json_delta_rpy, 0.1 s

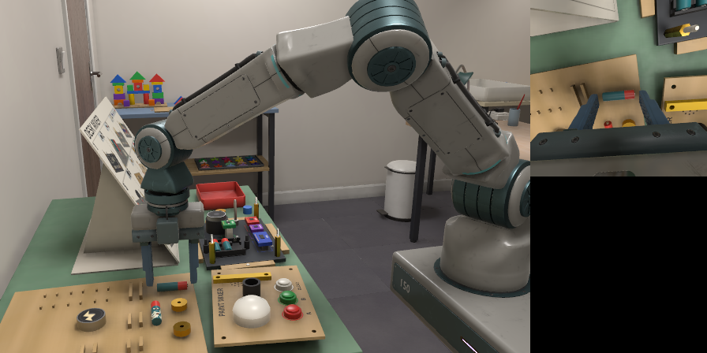R 602 -78 33, 0 0 -100, -99 11 0, 60. Base. Camera 640 666 423, -25 -93 -29, -97 26 0

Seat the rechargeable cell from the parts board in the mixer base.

{"arm": {"position": {"x": 0.0, "y": -0.2, "z": -0.6}}}
